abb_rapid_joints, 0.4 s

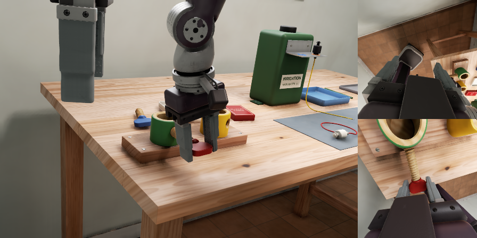R joints -20 50 36 75 -16 30 70, 415 -95 907, -12 -19 -97, -57 -79 22, 44. L joints -2 31 18 95 0 36 31, 469 177 1080, 0 0 -100, 48 -88 0, 94. Torso joints 866. Camera 248 486 1172, 32 -89 -33, -92 -37 10
T_ROB_R: MoveAbsJ [-19.6,49.8,35.9,75.1,-15.8,30.4,69.9], vmax, fine, tool0;
T_ROB_R: g_MoveTo 44.3;
T_ROB_L: MoveAbsJ [-1.9,30.9,18.1,95.5,-0.3,35.8,30.8], vmax, fine, tool0;
T_ROB_L: g_MoveTo 94.0;
Set_torso [866.0];

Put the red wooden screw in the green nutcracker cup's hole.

T_ROB_R: MoveAbsJ [-14.9,42.8,40.7,84.6,1.4,10.0,49.9], vmax, fine, tool0;
T_ROB_R: g_MoveTo 34.4;
T_ROB_L: MoveAbsJ [-1.8,30.7,18.1,95.7,-0.3,35.6,30.7], vmax, fine, tool0;
